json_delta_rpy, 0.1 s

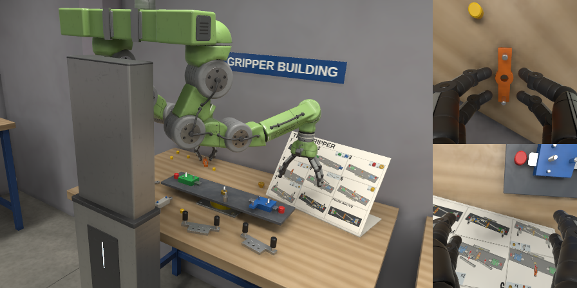R 425 -401 1010, 0 0 -100, -9 100 0, 126, tips 18 -74 147, 18 74 147, -18 74 147, -18 -74 147. L 645 182 886, 0 0 -100, -62 79 0, 34, tips 19 25 147, 18 -25 146, -18 -25 146, -18 26 147. Base. Camera -769 -774 1534, 80 51 -32, 54 -84 4

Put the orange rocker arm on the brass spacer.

{"left": {"position": {"x": 0.5, "y": -0.2, "z": -6.7}}}
